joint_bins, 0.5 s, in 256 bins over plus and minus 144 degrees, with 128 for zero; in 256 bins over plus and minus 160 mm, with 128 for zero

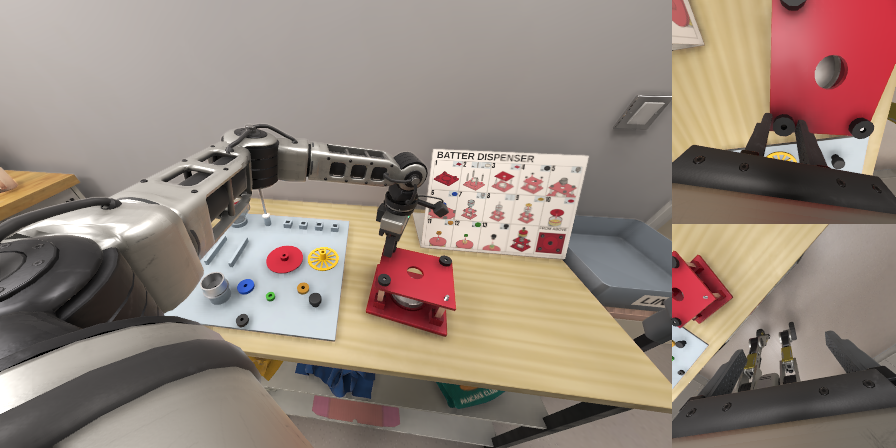R joints 117 48 -93 115 -66 98 -112, 365 -172 330, 0 0 -100, 0 -100 0, 110. L joints 86 37 -97 82 -92 81 -34, 514 201 119, 0 0 -100, -98 -19 0, 34. Torso joints 462. Base. Head 39 39. Camera 107 54 526, 60 49 -63, 63 -78 0

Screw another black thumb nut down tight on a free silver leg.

128 128 128 128 128 128 128 255 128 128 129 128 128 128 181 79 128 128 128 128 128 128
